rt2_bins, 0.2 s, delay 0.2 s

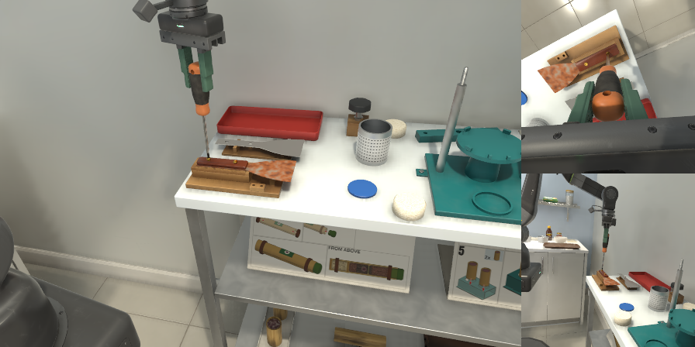R 524 -59 218, -1 0 -100, 19 98 0, 31. Base. Camera -61 -446 492, 74 34 -58, 39 -92 -5

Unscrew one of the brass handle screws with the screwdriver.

0 128 128 133 128 127 97 255 128 128 128
